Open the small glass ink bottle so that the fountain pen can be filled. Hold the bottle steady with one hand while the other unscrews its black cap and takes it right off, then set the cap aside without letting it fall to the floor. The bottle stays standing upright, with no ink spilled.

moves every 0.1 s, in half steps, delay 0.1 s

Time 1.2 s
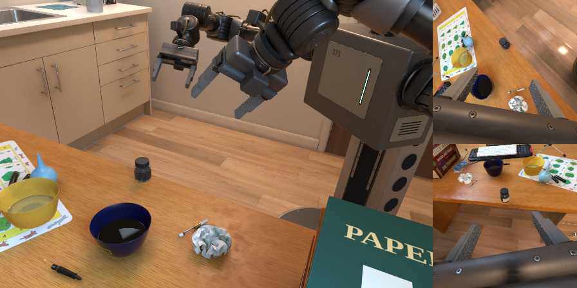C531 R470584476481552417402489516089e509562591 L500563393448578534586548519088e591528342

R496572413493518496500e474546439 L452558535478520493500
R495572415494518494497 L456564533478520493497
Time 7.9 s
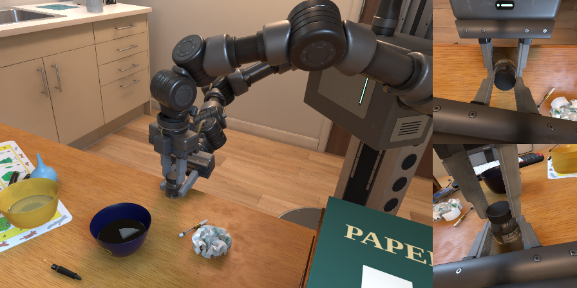C531 R479624405459526413410500543041e508607530 L480617407500600500581500442033e545530404

L500500500500398500500
L500498500500388500500
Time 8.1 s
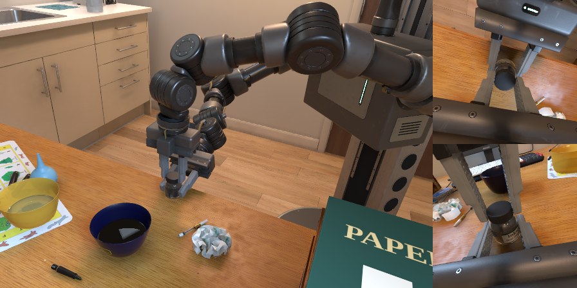C531 R479624405458526413410500543041e508607530 L480617407500600500596500471033e545532404

L500498500500388500500
L500498500500390500500
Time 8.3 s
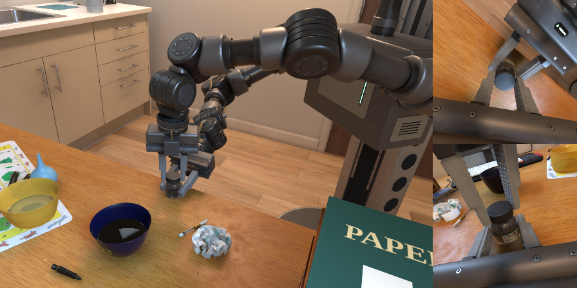C531 R478624405458526413410500544041e508607530 L480616407500600500599500511033e544534404

L500498500500390500500
L500498500500390500500e497514501
